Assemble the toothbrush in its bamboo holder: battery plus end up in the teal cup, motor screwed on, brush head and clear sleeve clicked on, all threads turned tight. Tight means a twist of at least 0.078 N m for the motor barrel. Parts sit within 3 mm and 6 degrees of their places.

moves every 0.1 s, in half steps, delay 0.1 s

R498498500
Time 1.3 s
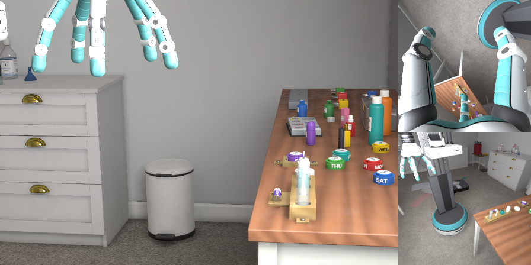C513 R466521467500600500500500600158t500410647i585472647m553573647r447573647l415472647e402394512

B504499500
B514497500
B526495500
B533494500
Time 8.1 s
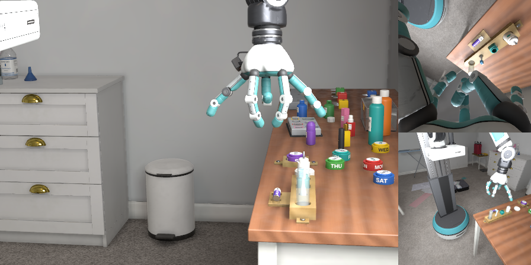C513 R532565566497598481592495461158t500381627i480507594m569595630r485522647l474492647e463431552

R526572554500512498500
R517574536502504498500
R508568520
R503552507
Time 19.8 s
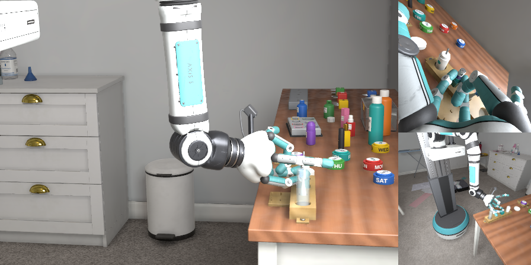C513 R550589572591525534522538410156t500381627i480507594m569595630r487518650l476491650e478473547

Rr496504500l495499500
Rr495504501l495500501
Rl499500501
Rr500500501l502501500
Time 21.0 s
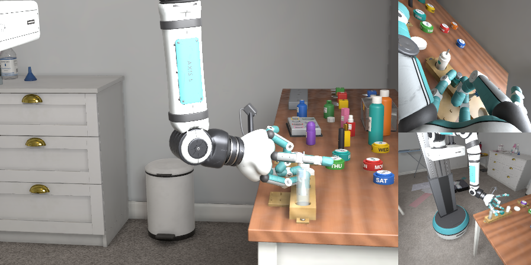C513 R550587572590527534523536410158t500381627i480507594m569595630r485520650l475491651e477468548

R494468501472492509500r498504500l495499500
R496474501467490512500
R496476501467488512500r498504499l495499499
R496474501467488510500r497504499l495499499
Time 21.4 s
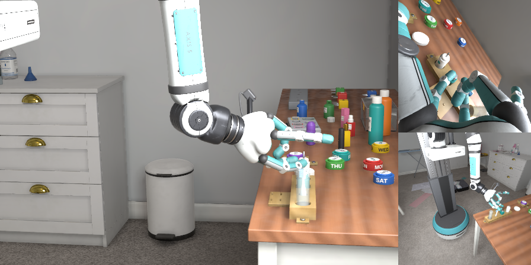C513 R548581573586541531527517405158t500381627i480507594m569595630r483523650l472490651e475454548

R496474501467486510500
R496476501467484510500r499501499l499500499
R496476501467484510500r500500498l501500498
R495474503469484510500r501499498
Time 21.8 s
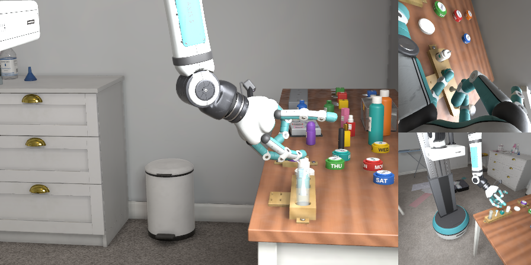C513 R548577573579554529537496407158t500381627i480507594m569595630r481526649l469490649e471443548

R497474504470482508500l502500498
R497476504470482508500r501499499
R497476504471480511500
R497476505471480511500
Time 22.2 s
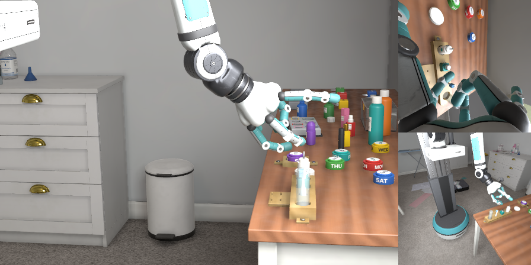C513 R547572574571566525550478416158t500381627i480507594m569595630r482525647l471490647e467434549

R499476506472478509500
R498476508474478509500
R500476508474476509500
R502476509476476509500
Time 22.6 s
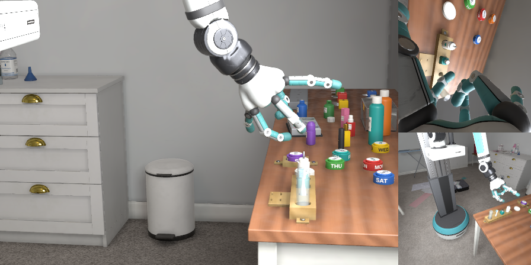C513 R547567576562576521565466432158t500381627i480507594m569595630r482525646l471490647e463429549

R502478511476476509500
R504480513476474509500
R505482515477474512500
R505484515479474512500
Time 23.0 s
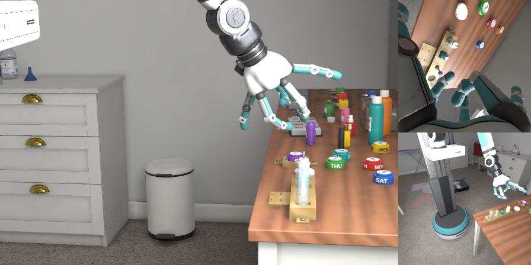C513 R547564579552583518579460454158t500381627i480507594m569595630r482525646l471490647e461426550

R507488516480472510500
R509490516480470510500
R509494518481470513500
R511498518483472513500
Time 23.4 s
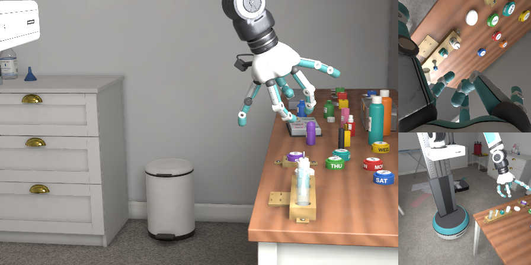C513 R549562583541590514590462479158t500381627i480507594m569595630r482525646l471490647e461428552

R511502516483472513500
R509506514483470513500
R510510512485470513500
R507516507487470516500
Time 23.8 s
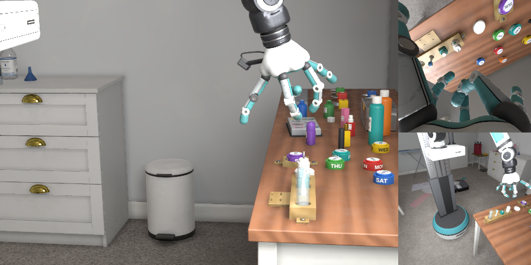C513 R551563587529595510595471505158t500381627i480507594m569595630r482525646l471490647e464434555

R507518505487470516500
R506518501489472516500
R504518501489472516500
R504520499491470516500
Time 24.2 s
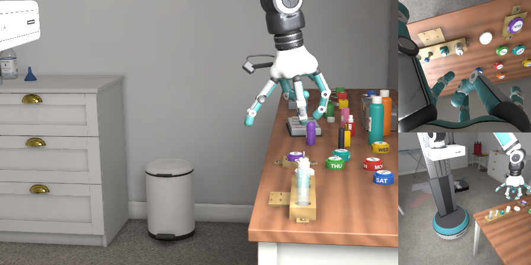C513 R553567588516598506595483526158t500381627i480507594m569595630r482525646l471490647e468441556

R504522499493470517500
R503524496493476515500
R501526494496482511500
R499526494499490506500
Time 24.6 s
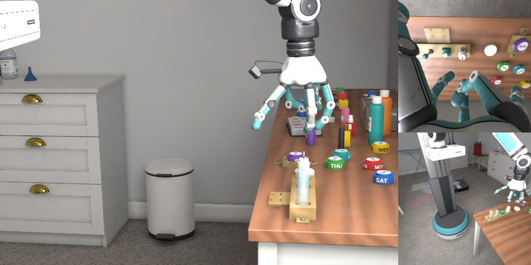C513 R554573588502600501588498548158t500381627i480507594m569595630r482525646l471490647e472456557

R499522494500498502500
R499512496
R499502496500500500500
hold
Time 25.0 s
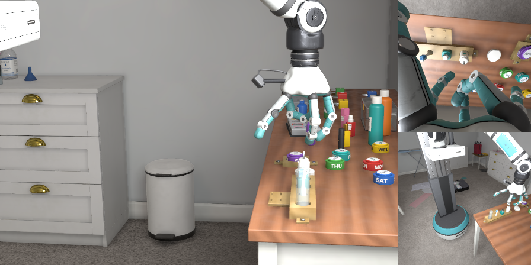C513 R554578587500600500586500550158t500381627i480507594m569595630r482525646l471490647e473459557

R498498498
hold
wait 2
R496500499t500532519i530490542m482475517
Rt500536520i550484553m480473517
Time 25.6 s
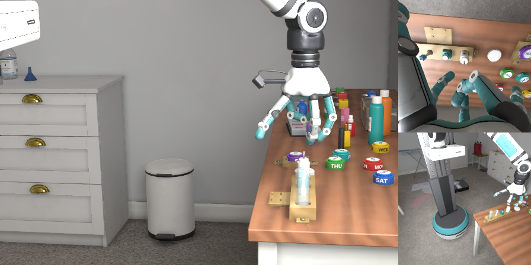C513 R554578587500600500586500550158t500382628i480507595m569594630r482525646l471490647e473460557

R498504498t500534514m481473513
R498504498t500519503m488483504
R496504497t500513501m491488501
R496504497t500511500m493490500
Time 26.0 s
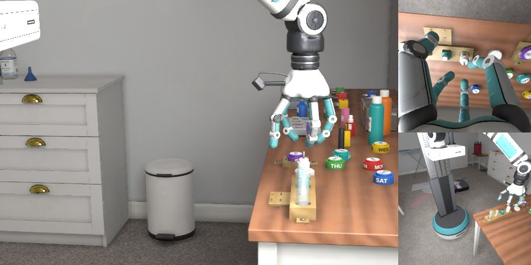C513 R554579587500600500586500550109t500422646i527491646m547564646r482525646l471490647e473461557

R498506498t500511500m493491500
R498506498t500511500m493491500
R498506498t500511500m493491500
R496508497t500511500m493491500
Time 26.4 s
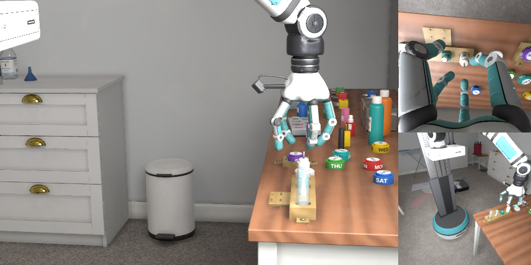C513 R554581587500600500586500550090t500436647i529491647m538552646r482525646l471490647e474462557

R496510497t500511500m493491500
R496514497t500511500m493490500
R498514500t500511500m493490500
R498514500t500511500m493490500
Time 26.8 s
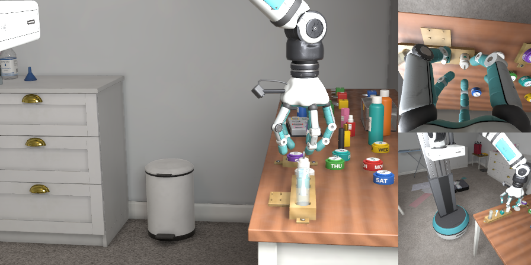C513 R554584587500600500586500550072t500449647i529491647m530542646r482525646l471490647e474465558

R498514498t500512500m493491500
R496516497t500512500m493491500
R498514498t500511500m493491500
R498514498t500503499i494502498m497496499r503495498l506502498
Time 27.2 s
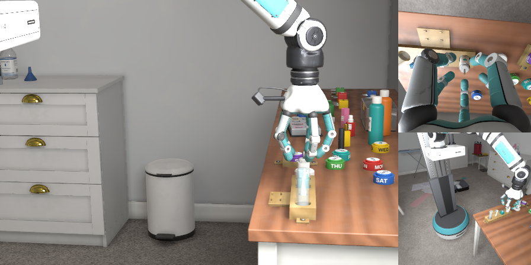C513 R554588587500600500586500550054t500464647i529491647m522531646r482525646l471490647e474468558

R496514497t500513494i480506490m489484492r512483490l520507490
R496514497t500502500i501500500m500499500r499501500l499500500
R498510500t500501500i501500500m499498500r500501500l499500500
R498506500t500496503i512496505m503505504r493510505l488496505
